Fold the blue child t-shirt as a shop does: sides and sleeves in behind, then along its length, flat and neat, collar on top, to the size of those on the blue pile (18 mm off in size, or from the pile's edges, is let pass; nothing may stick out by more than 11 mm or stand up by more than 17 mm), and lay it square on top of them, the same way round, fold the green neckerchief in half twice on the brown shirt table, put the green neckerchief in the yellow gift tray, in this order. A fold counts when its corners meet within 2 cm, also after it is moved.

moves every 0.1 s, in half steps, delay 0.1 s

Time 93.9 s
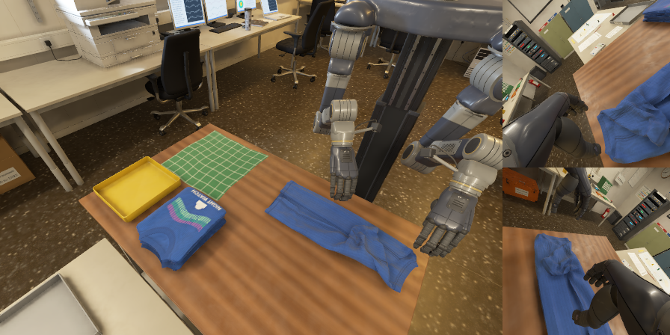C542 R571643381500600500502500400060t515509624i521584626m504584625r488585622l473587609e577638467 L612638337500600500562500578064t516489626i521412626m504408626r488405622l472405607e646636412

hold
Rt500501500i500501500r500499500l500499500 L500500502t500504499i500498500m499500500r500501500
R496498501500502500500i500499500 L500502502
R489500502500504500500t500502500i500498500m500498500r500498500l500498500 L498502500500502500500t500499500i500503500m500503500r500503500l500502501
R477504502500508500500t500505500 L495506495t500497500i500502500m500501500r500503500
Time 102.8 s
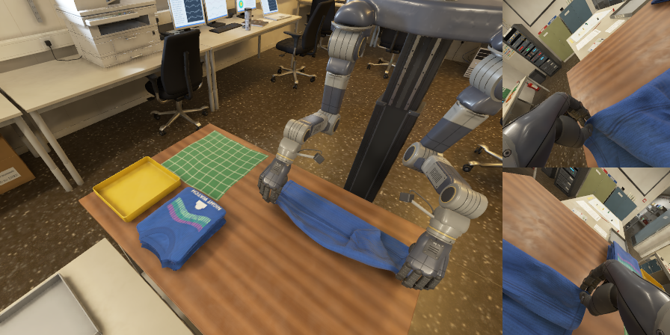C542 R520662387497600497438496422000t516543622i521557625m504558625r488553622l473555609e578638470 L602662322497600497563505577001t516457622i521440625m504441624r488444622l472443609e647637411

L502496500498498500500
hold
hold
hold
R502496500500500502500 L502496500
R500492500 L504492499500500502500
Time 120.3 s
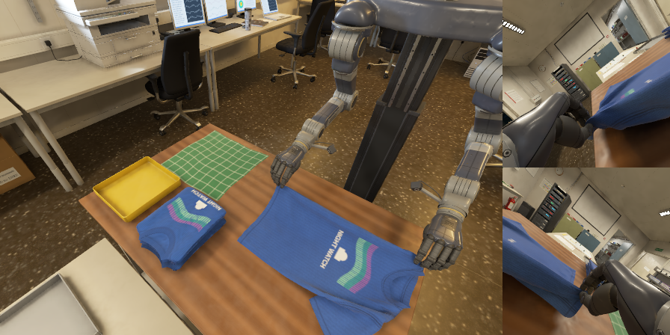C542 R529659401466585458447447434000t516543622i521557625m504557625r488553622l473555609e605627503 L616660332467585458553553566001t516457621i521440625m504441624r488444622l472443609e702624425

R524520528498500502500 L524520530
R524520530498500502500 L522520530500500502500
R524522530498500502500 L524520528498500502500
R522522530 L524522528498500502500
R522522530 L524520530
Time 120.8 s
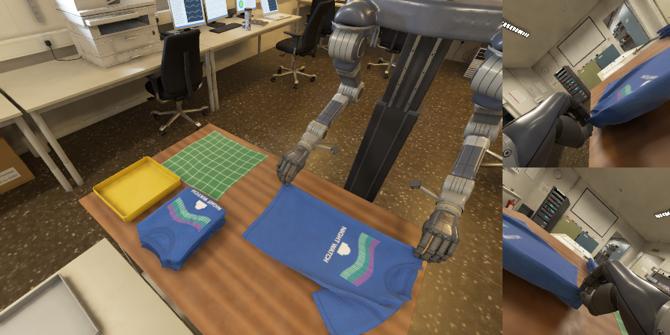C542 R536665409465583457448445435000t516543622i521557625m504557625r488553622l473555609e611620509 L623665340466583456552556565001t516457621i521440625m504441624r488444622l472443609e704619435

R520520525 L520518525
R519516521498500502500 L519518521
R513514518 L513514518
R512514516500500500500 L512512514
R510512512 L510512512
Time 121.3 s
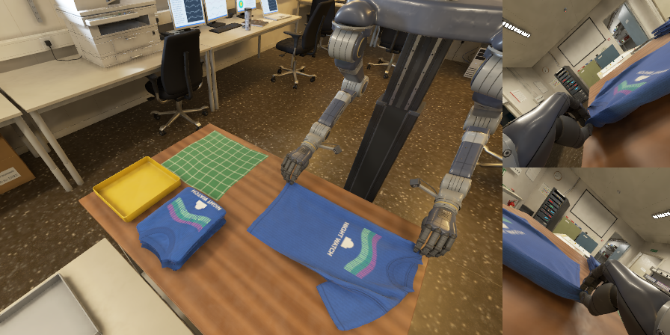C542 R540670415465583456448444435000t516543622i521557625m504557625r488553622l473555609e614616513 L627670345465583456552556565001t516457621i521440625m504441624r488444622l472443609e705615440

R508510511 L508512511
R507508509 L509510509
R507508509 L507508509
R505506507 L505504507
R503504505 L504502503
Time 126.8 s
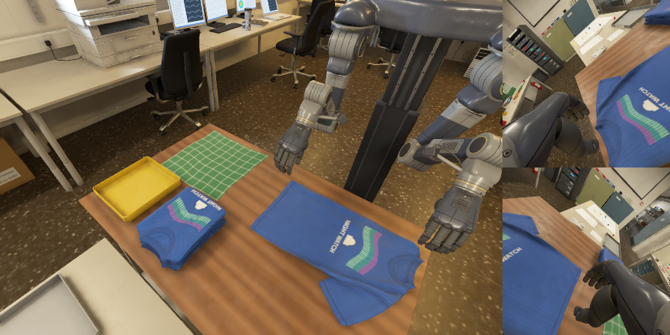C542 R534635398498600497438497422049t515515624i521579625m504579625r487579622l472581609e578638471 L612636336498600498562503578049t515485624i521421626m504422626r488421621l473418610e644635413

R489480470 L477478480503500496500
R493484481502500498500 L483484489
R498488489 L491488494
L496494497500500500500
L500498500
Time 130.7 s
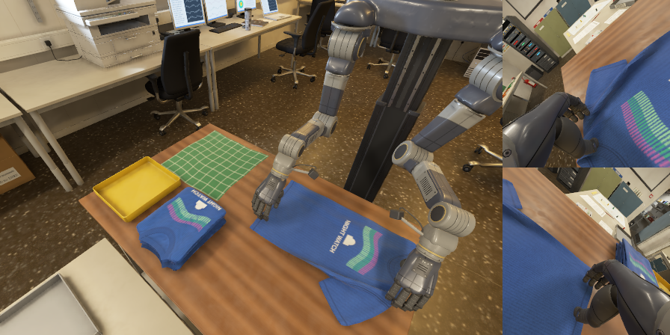C542 R518673380500600500438500422049t515514624i521579625m504579625r487579622l472581609e574638466 L598674317500600500563500578046t515483624i521423626m504422626r488422622l473420610e637634409

R502508500 L500508502
R502506500 L500506502
L502506502
hold
R500506500t501500501i500501501 Li500501500m500501500
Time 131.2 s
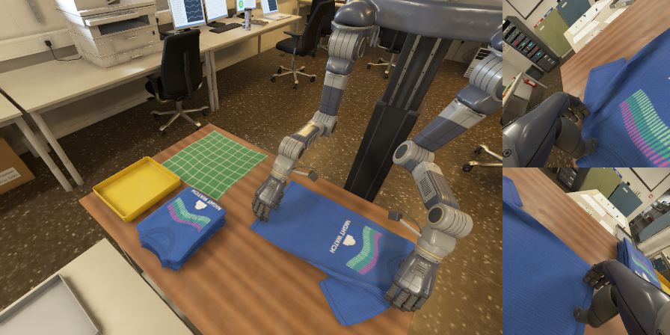C542 R518675380499600500438499422050t514514624i521579625m504579625r487579622l472581609e575638466 L598675317500600499562501578046t515483624i521423626m504423626r488422622l473420610e637634409

hold
R502506502m500501501
Rt501501500i499500500r500498500l501498500 Lr500503500l500503500
R503506505t501508499i500496499m500498500r500494500l501494500 Lt501493499i500504499m500502499r500507500l500507500
R505506505t501514498i500492499m500496499 L504506503t501487498i500507499m500504499
R505506507t502519497i500490499m500495499r500496500l500496500 L505506505t501482497i500509499m500505499
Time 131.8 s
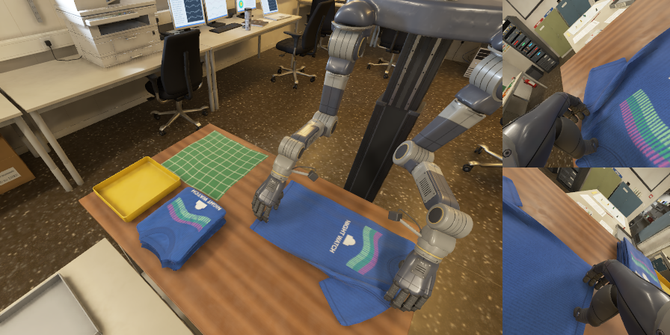C542 R518675380499600500438500422046t515517624i521577625m504578625r487576622l473577609e575638466 L598675317500600500563500578042t515481624i521425625m504424625r488427622l473425610e637634409

R505506507t501516497i500491499m500495499r500496500l500497500 L505504505t501485497i500508499m500505499r500502500l500502500
Rt501512498i500492499m500494500r500495500l500495500 L505504505t501489498i500508499m500505500r500504500l500504500
R505504507i500493499m500494500r500494500l500494500 L505504505t501493499i500507499m500505500r500505500l500505500
R507504507r500495500l500495500 L505502507t500495499i500506499m500505500r500505500l500505500
R507504507t500501500i500496500m500496500r500495500l500495500 L505502507i500505500m500504500r500504500l500504500
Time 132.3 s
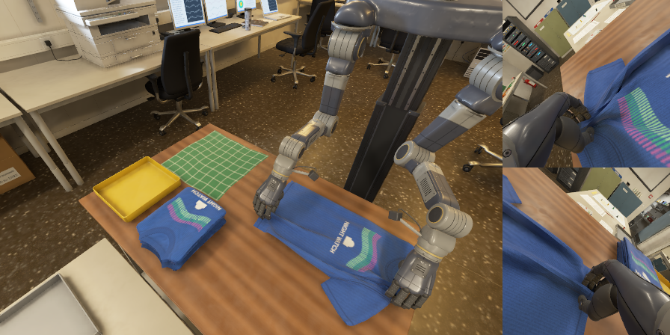C542 R518675381499600500438499422016t516536621i521565624m504569624r487568622l473570609e576638467 L599675317500600499563501578013t517462621i521436624m504432624r488433622l473431610e639635410

R505504507t499499501r500496500l500496500 L505502505t500498500m500503500r500504500l500504500
R505502507r500496500l500496500 L505502505t500498500m500503500r500503500l500504500
R505504507t500502500i500497500m500498500r500497500l500497500 L505502507i500503499r500503500
R505504507t500504499i500496499m500497500r500497500l500497500 L505502507t500497499i500504499m500503500r500503500l500503500
R507504507t501507498i500495499m500496500 L505502505t500497499
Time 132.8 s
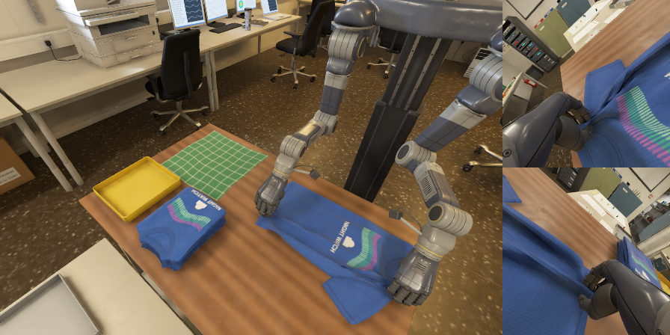C542 R519675382499600500438499422011t516537622i521562624m504565624r487562622l472564609e576638468 L599675319500600499563501578006t516460621i521440624m504437624r488439622l472437610e641635410

R505504507t500506498i500495499r500498500l500498500 L505502505t500496499i499503500m500502500r500502500
R505502507t500505498i500496499m500498500 L505502505t500495499i499503500m500502500l500501500
R505502507t500505499i500496499m500498500r500498500l500498500 L505502505t500495499i500504499m500502500r500502500l500502500
R505502507i499496499m500498500 L507502505t501494499i500505499m500503500r500502500
R505502507i499495499m500498500r500498500l500498500 L507502507t501494498r500502500l500502500
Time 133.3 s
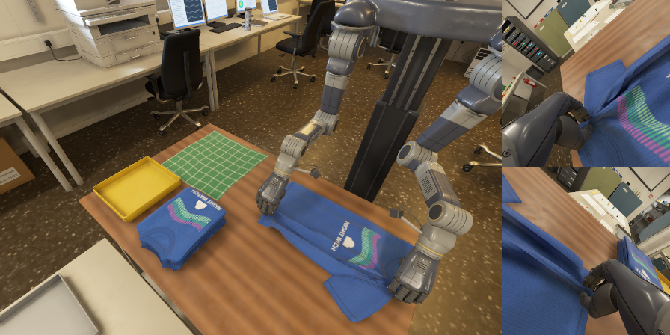C542 R520675383499600500438499422002t516542621i521559624m504561624r487559622l472561609e577638469 L600675319500600500562501578002t516458621i521442624m504440624r488442622l472440610e642636411

R505502507t500505498m500498500r500498500l500498500 Lt501493498i500506499r500502500l500502500
R505504507t500506498i500494499m500498500l500498500 L505504505i500507498m500503499r500502500l500502500
R505504507m500498500r500498500 L505504505t500492497r500502500
R505504507i500493499l500499500 L505504505m500504499l500502500
R505504507t501507498i500493498m500498500r500498500l500498500 L505504507i499507498r500501500
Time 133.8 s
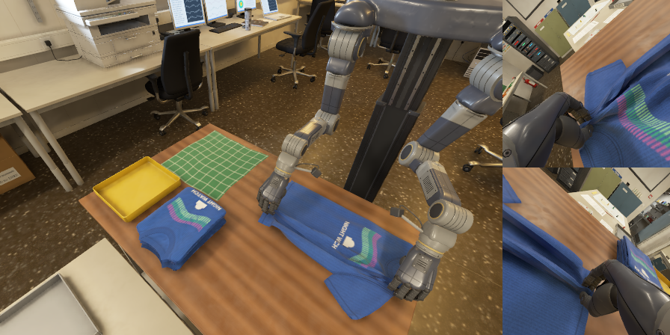C542 R521675384499600499438499422001t516542621i521558624m504559624r487556622l472558609e578638470 L601675320499600499563501578001t516458622i521442624m504441624r488444622l472442610e644636411

R507504507i500493498 L505504507
Rt501508497i500492497m500497499 Lr500501500
Rt501509497r500499500l500499500 Lt501491497
Li500508498
Lm500503499r500501500
Rr500499500l500499500 Lt501490496m500504499l500501500
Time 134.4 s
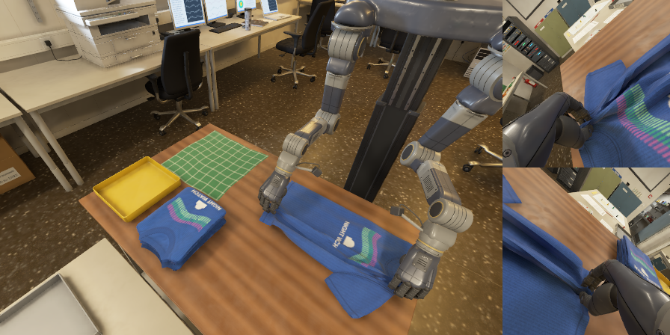C542 R521675385499600500438499422000t516543622i522558625m504557624r487554622l472556609e578638471 L601675321499600499562501578001t516458622i521442625m504443624r488446622l472444610e645636412

Lr500501500
Li499508497r500501500
Ll501501500
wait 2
R502500502 L504500501
R501496504 L506496501
R501488504 L506488501
R501478506 L506478503
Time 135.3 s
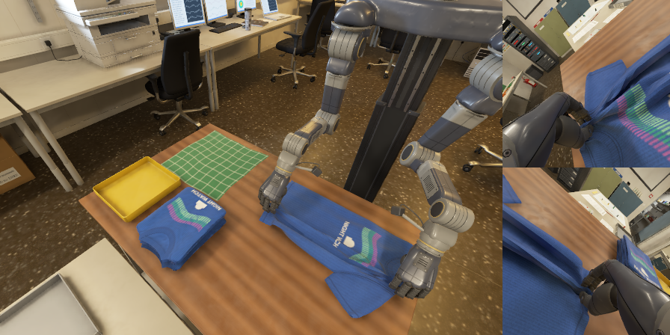C542 R521674385500600500438500422000t516543622i522558625m504557624r487553622l472555609e578638471 L602674321500600500563500578001t516458622i521443625m504443625r488447622l473445610e645636411

R499470506 L506472503
R499468506 L506470503
R501468504 L506468503
R503468505 L506468503
R503468505 L505468505
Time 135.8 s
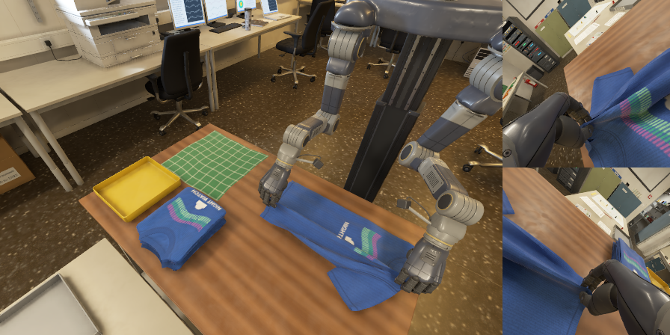C542 R521666387499600500438500422000t516543622i522558625m504557624r487553622l472555609e578638470 L603666321500600500563500578001t516458622i521443625m504443625r488447622l473445610e643636411

R505466507 L507466507e486496502
R509464509498500500500 L509466509e489496502
R510464512498500502500 L510464514500500502500e497498504
R512464514 L512462514498500502500e504502503
R514462516498500502500 L512462514498500502500e504502503
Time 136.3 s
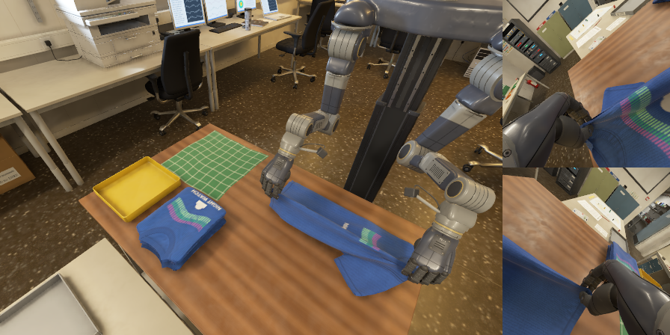C542 R523656389499600499438498422000t516543622i522558625m504557624r487553622l472555609e578638470 L605656324499600499562502578001t516458622i521443625m504443625r488447622l473445610e642635411

R514462516 L514464516498500502500e504502503
R512464516498500502500 L513464518498500502500
R513466518498500502500 L515466519498500502500
R517468521498500502500 L515468519497500504500
R519470521498500502500 L519470521
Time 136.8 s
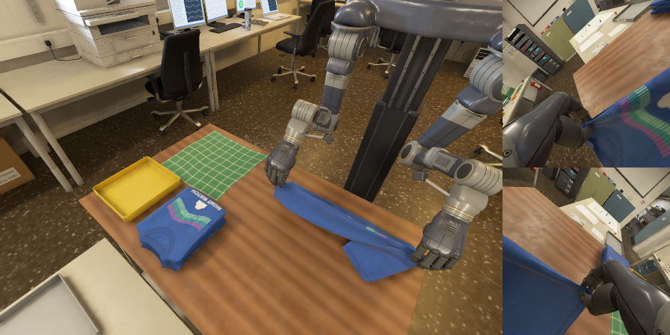C542 R527647393497600496438495422000t516543622i522558625m504557624r487553622l472555609e579638471 L608647328497600496562505578001t516458622i521443625m504443625r488447622l473445610e646636412

R521470524498500502500 L521470524498500502500
R520470525497500504500 L520470525498500502500
R522472526 L522472528498500502500
R520476525498500502500 L522476528498500502500
R520478525498500502500 L522478526497500504500
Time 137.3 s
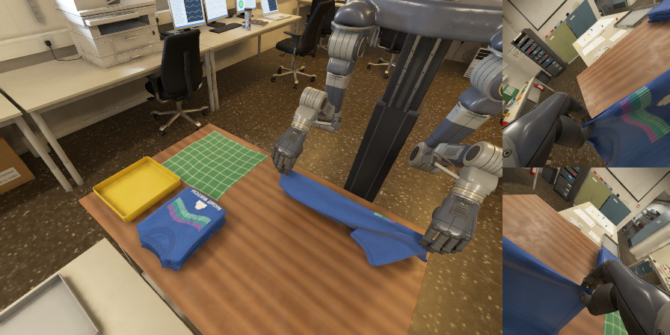C542 R532639400495600494438492422000t516543622i522558625m504557624r487553622l472555609e582638475 L614639335495600494562508578001t516458622i521443625m504443625r488447622l473445610e657638412

R522478528498500502500 L522480526
R524480528498500502500 L524480526498500502500e596494479
R524482528498500502500 L524482528498500502500e605486478
R524482530498500502500 L526482530497500504500e593480486
R524482530498500502500 L525482532e575480498
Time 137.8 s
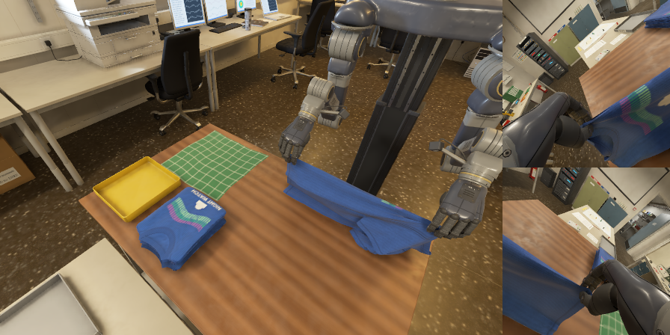C542 R537634406493599492438489422000t516543622i522558625m504557624r487553622l472555609e586637480 L619634341493599491562511578001t516458622i521443625m504443625r488447622l473445610e677636408

R524484530498500502500 L523484532498500502500e562480504
R520486525498500502500 L520486527e551480508
R517488523498500502500 L517488523500500502500e541482511
R514490516498500502500 L514492516500500502500e529486511
R510494512 L508496511
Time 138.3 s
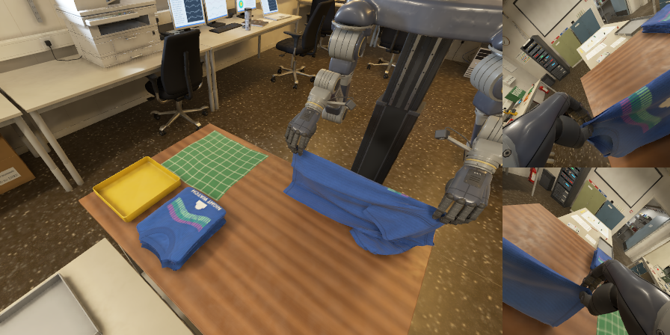C542 R543630413491599489438486423000t516543622i522558625m504557624r487553622l472555609e591635488 L625631348491599490561513578001t516458622i521443625m504443625r488447622l473445610e695630410

L503496507
hold
hold
R500500502 L502500500
hold
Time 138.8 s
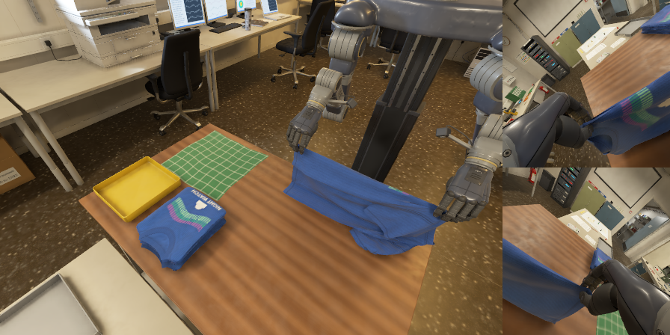C542 R543630414491599489438486423000t516543622i522558625m504557624r487553622l472555609e592635489 L625630349491599490562513578001t516458622i521443625m504443625r488447622l473445610e696630410

hold
hold
hold
hold
hold
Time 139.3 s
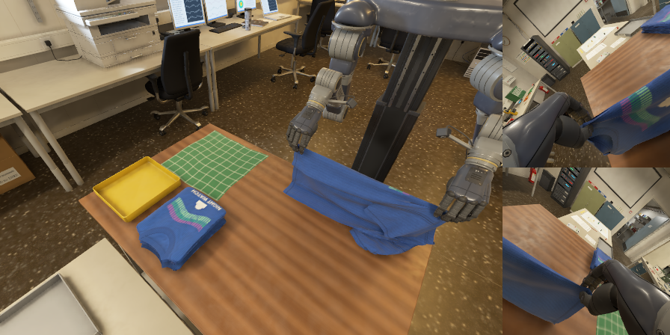C542 R543630414491599489438486423000t516543622i522558625m504557624r487553622l472555609e592635489 L625630349491599490562513578001t516458622i521443625m504443625r488447622l473445610e696630411

hold
hold
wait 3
Le495502505
Le484508514
Le475512518
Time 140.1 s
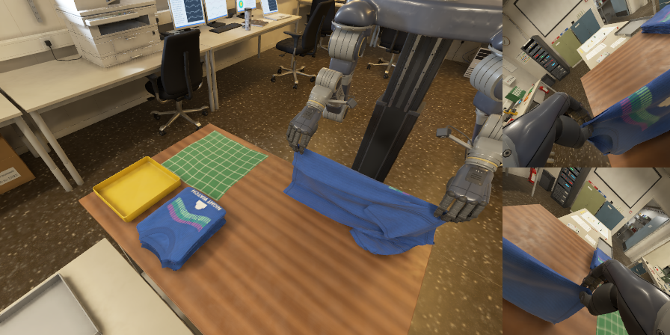C542 R543630414491599489438486423000t516543622i522558625m504557624r487553622l472555609e592635489 L625630349491599490561513578001t516458622i521443625m504443625r488447622l473445610e694630412

L500498502498500500500e477510515
Re493502507 Le487506508
Re486500510
Re484500512
hold
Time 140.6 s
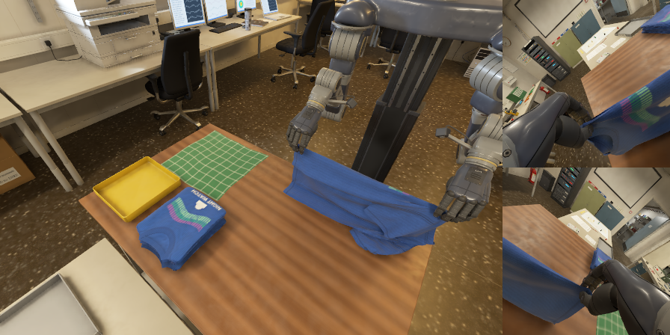C542 R543630414491599489438486423000t516543622i522558625m504557624r487553622l472555609e589635491 L625630349491599489562514578001t516458622i521443625m504443625r488447622l473445610e691632414

Re484500512
hold
Re480500511
Re478500513
R502500502502500498500 L502500502502500498500
